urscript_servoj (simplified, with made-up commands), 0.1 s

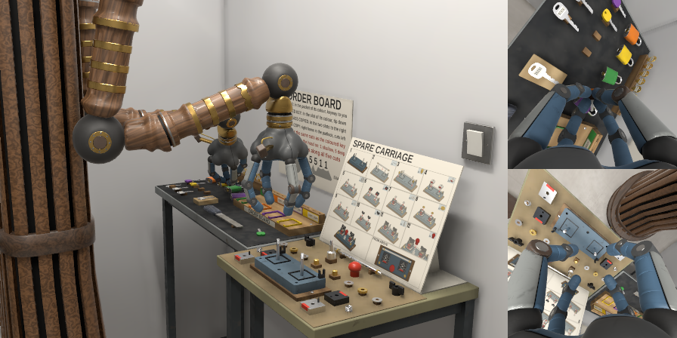R joints 13 -18 -1 130 0 -111 -97, 373 -304 184, 0 0 -100, 10 100 0, 78, tips 0 -49 179, 49 0 179, 0 48 179, -48 0 179. L joints -3 -5 0 97 -31 -79 -91, 563 361 77, 24 49 -84, 5 86 52, 9, tips 0 12 178, 16 0 178, 0 -17 178, -16 0 178. Torso joints 679. Base. Camera -354 -1538 598, 46 86 -23, 88 -47 0
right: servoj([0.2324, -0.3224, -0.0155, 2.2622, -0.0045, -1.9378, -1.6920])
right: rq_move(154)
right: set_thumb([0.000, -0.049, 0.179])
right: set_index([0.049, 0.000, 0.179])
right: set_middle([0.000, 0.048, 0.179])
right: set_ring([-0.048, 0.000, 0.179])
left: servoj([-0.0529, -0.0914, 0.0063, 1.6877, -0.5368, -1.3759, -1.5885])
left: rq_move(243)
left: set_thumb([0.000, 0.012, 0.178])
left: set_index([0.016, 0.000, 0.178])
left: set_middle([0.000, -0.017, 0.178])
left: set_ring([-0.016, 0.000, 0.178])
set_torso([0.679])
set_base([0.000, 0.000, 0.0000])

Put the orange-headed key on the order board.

right: rq_move(153)
right: set_middle([0.000, 0.049, 0.179])
left: servoj([-0.0947, -0.1156, -0.0240, 1.6773, -0.6480, -1.3182, -1.6119])
left: rq_move(255)
left: set_thumb([0.000, -0.001, 0.171])
left: set_index([-0.002, 0.000, 0.166])
left: set_middle([0.000, 0.003, 0.166])
left: set_ring([0.002, 0.000, 0.167])
set_base([0.000, 0.000, 0.0001])
